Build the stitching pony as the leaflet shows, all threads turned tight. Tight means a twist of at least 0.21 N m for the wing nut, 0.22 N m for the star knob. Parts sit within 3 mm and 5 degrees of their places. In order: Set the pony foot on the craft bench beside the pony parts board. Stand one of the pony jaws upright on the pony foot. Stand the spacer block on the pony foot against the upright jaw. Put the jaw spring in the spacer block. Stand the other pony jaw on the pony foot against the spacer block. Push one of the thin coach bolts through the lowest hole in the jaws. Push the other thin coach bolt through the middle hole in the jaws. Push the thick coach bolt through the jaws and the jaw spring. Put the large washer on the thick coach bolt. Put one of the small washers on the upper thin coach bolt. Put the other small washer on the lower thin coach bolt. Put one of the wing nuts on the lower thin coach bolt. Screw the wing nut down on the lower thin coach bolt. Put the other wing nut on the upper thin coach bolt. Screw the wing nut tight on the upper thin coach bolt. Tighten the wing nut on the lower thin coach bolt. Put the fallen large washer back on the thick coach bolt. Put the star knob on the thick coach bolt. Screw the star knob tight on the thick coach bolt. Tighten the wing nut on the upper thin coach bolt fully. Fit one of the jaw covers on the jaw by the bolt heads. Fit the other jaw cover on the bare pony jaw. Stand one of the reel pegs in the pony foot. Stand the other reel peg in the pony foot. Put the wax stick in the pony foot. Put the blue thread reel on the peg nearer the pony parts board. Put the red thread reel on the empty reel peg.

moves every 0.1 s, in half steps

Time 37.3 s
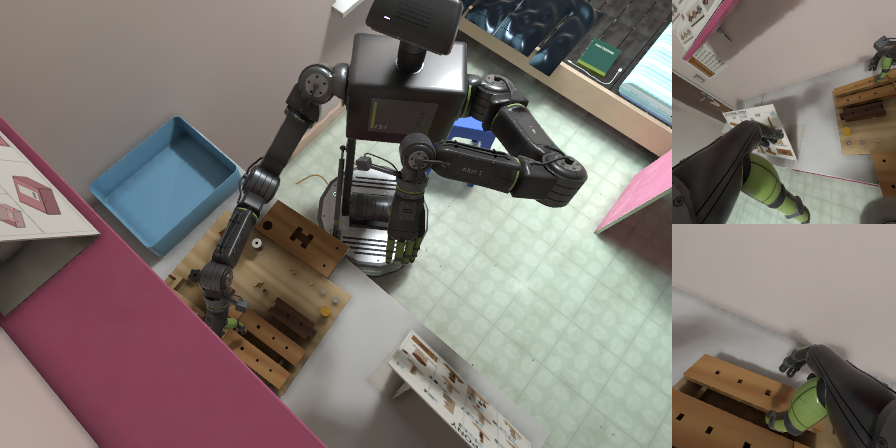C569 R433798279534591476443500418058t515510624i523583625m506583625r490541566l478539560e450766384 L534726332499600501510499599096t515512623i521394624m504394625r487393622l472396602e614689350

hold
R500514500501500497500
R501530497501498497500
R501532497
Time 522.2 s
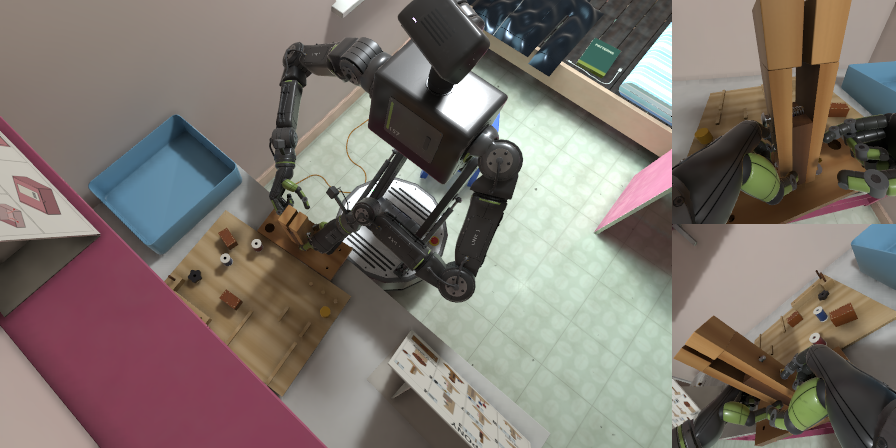C569 R475785370563526427423527443030t515514624i516574625m506543574r490540566l478539559e473767494 L482796356452582533555499583022t519470622i513412625m506455563r490458556l478458551e580764314

R494502490i501529498 Lt498476491
L506498510
Ri500530497
hold
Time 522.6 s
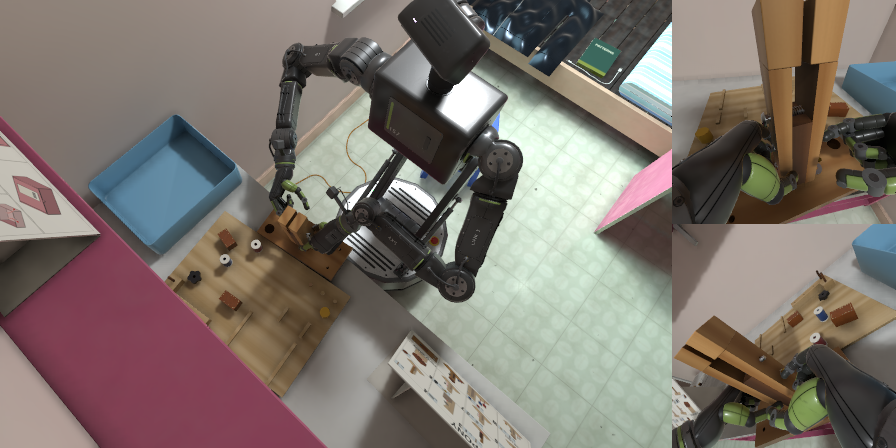C569 R475784369563526427423527443030t515514624i516575625m506543574r490540566l478539559e473767494 L482795356452582533555499583021t519470622i513412624m506455563r490458556l478458551e580764314

R497502496i500531497
R500500500i500532496 L505496507
R501498507 L503492504t497477491
R492498511i499530496 L500488500
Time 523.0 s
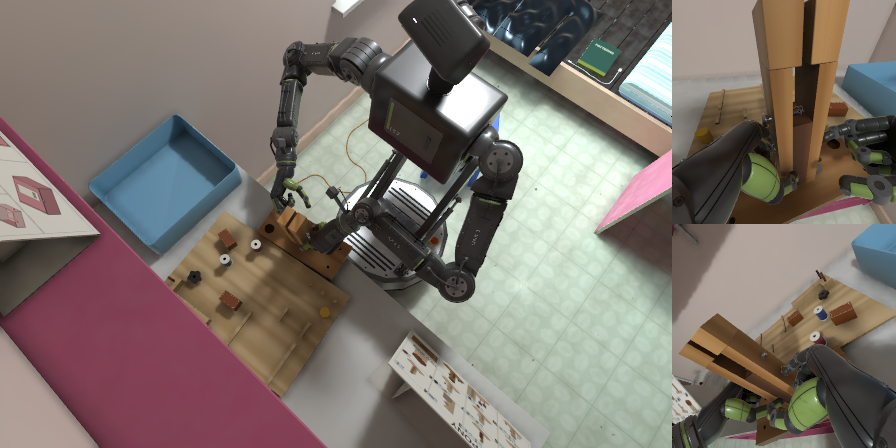C569 R476784371563526427423527442035t515514624i515585625m506543574r490540566l478539559e474767495 L482795356453582534556498583022t519471623i512413624m506455563r490458556l478458551e580764314

R480498512 L499488497
R483498507i501518497
R500502504i500485502 Lt501468489i508545485
Ri500475503 Lt502463487i507542486
